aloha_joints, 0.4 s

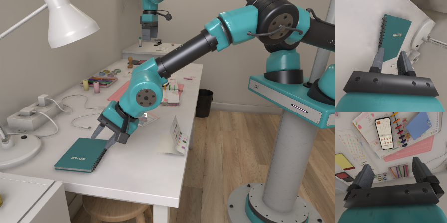R joints 4 32 89 -24 59 40, 650 -398 267, 0 0 -100, 54 84 0, 94. L joints -1 69 56 -15 18 -101, 924 215 70, 61 -20 -77, 73 -23 64, 35. Camera 928 835 420, -27 -87 -41, -96 28 2
[-0.011, 1.208, 0.973, -0.258, 0.314, -1.769, 0.37, 0.076, 0.563, 1.556, -0.410, 1.033, 0.705, 1.00]

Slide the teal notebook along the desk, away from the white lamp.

[-0.034, 1.415, 0.581, -0.271, 0.460, -1.725, 0.37, 0.076, 0.563, 1.556, -0.409, 1.034, 0.704, 1.00]
